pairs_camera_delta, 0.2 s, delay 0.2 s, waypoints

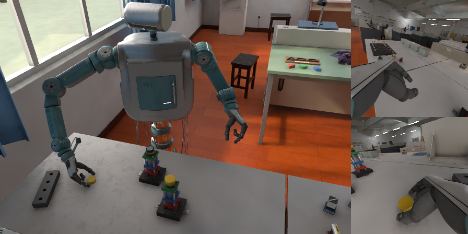R -407 294 1320, 76 57 32, -6 55 -83, 41, tips 15 9 125, 15 85 126, 7 44 74. L 244 96 1204, -42 89 -20, -83 -29 49, 11, tips 15 -28 124, 15 -66 125, 6 -44 74. Base. Camera 1770, -4 -83 -55

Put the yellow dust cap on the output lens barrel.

R: position x=+0 y=-1 z=+1 rotation rx=+0.0 ry=+0.0 rz=+0.1 grip=-4 thumb thumb_x=+0 thumb_y=+4 thumb_z=+0 index index_x=+0 index_y=-3 index_z=+0 middle middle_x=+0 middle_y=+0 middle_z=-1 | L: position x=+0 y=+0 z=+0 rotation rx=+0.2 ry=+0.1 rz=-0.6 grip=+1 thumb thumb_x=+0 thumb_y=+0 thumb_z=+0 index index_x=+0 index_y=+0 index_z=+0 middle middle_x=+0 middle_y=+0 middle_z=+0 | base forward=+0 left=+0 turn_left=+0.0
